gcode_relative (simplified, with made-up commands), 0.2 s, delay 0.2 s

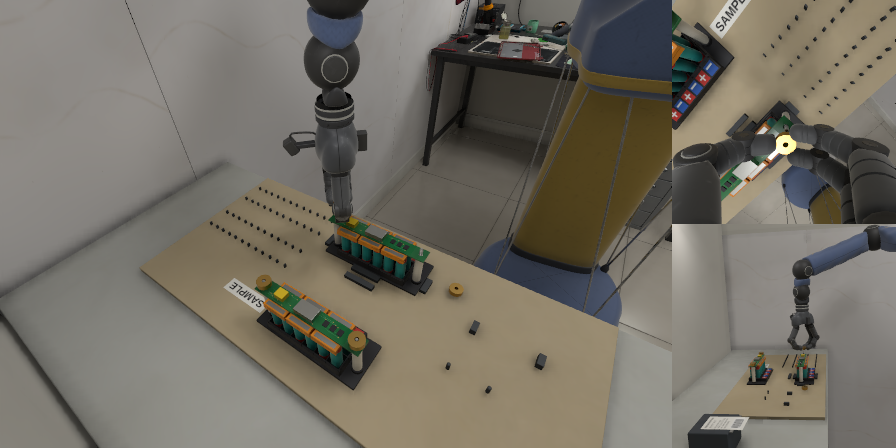R 715 -553 118, 0 0 -100, -85 -53 0, 12, tips 0 -20 158, 15 15 160, -15 15 160. Base. Camera 1147 -312 529, -64 -37 -67, -46 88 -5

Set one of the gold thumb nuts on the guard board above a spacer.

G91 G1 X-1.3 Y1.3 Z-2.9 A0.0 B0.0 C1.4 S0.0
